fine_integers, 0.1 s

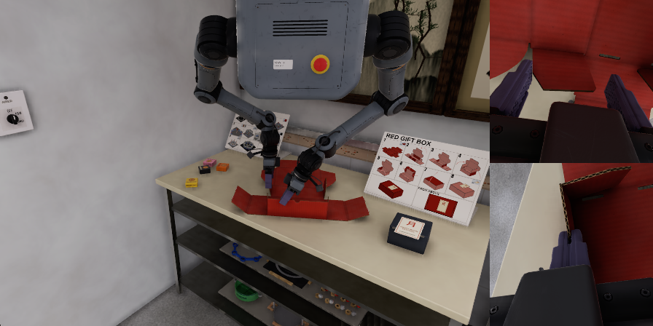R 186 33 875, 1 47 -88, 100 -1 0, 3. L 370 105 874, 1 0 -100, -100 1 -2, 90. Base. Camera -976 5 1533, 91 14 -39, 15 -99 -2
18555,3281,87541,-19633,-19362,-4902,257,36972,10452,87362,-22055,22251,-197,9039,0,0,0

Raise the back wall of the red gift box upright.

18582,3061,86935,-19794,-19241,-4942,30,34249,10430,88650,-22079,22364,-20,8963,-20,1,0
